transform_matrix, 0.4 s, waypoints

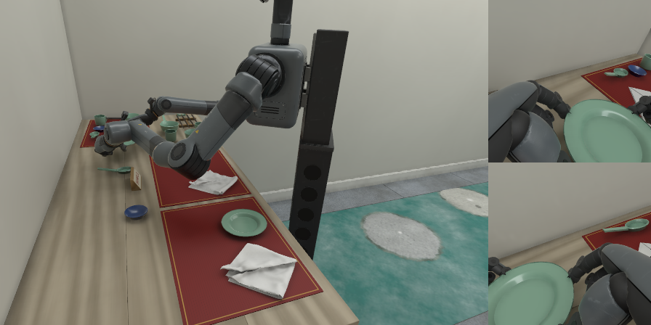R 671 -27 836, -5 73 -68, 100 -2 -9, 29, tips 16 15 124, 26 77 125, 6 44 73, -13 40 65. L 662 85 836, 6 -73 -68, -98 -17 9, 32, tips 16 -13 123, 27 -79 125, 6 -44 73, -13 -40 65. Base. Camera -74 1061 1319, 19 -89 -42, -97 -23 5
right matrix: 0.081 0.995 -0.052 0.671 0.685 -0.018 0.728 -0.027 0.724 -0.094 -0.684 0.836; gripper: 0.029; thumb: 0.016 0.015 0.124; index: 0.026 0.077 0.125; middle: 0.006 0.044 0.073; ring: -0.013 0.040 0.065
left matrix: 0.180 -0.982 0.061 0.662 -0.663 -0.167 -0.729 0.085 0.726 0.091 -0.681 0.836; gripper: 0.032; thumb: 0.016 -0.013 0.123; index: 0.027 -0.079 0.125; middle: 0.006 -0.044 0.073; ring: -0.013 -0.040 0.065
base: 0.000 0.000 0.000

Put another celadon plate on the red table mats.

right matrix: 0.250 0.959 0.134 0.627 0.641 -0.268 0.720 -0.040 0.726 -0.094 -0.681 0.836; gripper: 0.027; thumb: 0.017 0.016 0.124; index: 0.026 0.076 0.125
left matrix: 0.005 -0.992 -0.128 0.647 -0.686 0.090 -0.722 0.067 0.728 0.091 -0.680 0.836; thumb: 0.017 -0.013 0.123; index: 0.027 -0.079 0.124; middle: 0.006 -0.044 0.074
